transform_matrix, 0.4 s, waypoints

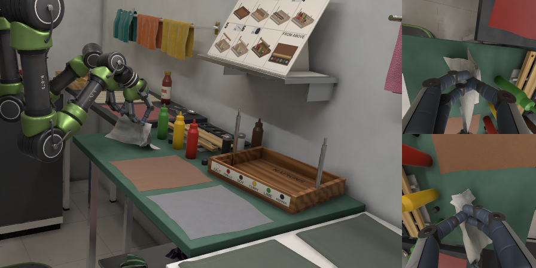R 470 -87 109, 22 1 -98, -98 -2 -22, 0, tips 0 -11 142, 12 -3 144, -12 2 143. L 467 82 109, 21 1 -98, 98 2 21, 0, tips 0 5 141, 12 -7 142, -12 4 145. Base. Camera -183 -1454 532, 53 80 -28, 84 -53 10
right matrix: 0.019 -0.976 0.216 0.470 -1.000 -0.018 0.005 -0.087 -0.001 -0.217 -0.976 0.109; gripper: 0.000; thumb: 0.000 -0.011 0.142; index: 0.012 -0.003 0.144; middle: -0.012 0.002 0.143
left matrix: -0.026 0.977 0.213 0.467 1.000 0.025 0.008 0.082 0.002 0.214 -0.977 0.109; gripper: 0.000; thumb: 0.000 0.005 0.141; index: 0.012 -0.007 0.142; middle: -0.012 0.004 0.145
base: 0.000 0.000 0.000

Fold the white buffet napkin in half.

right matrix: 0.001 -0.944 0.329 0.489 -1.000 0.001 0.005 -0.087 -0.005 -0.329 -0.944 0.131; thumb: 0.000 0.004 0.135; index: 0.012 -0.016 0.137; middle: -0.012 -0.007 0.138
left matrix: -0.005 0.946 0.325 0.489 1.000 0.003 0.006 0.082 0.005 0.325 -0.946 0.131; thumb: 0.000 -0.008 0.134; index: 0.012 -0.001 0.140; middle: -0.012 0.017 0.136
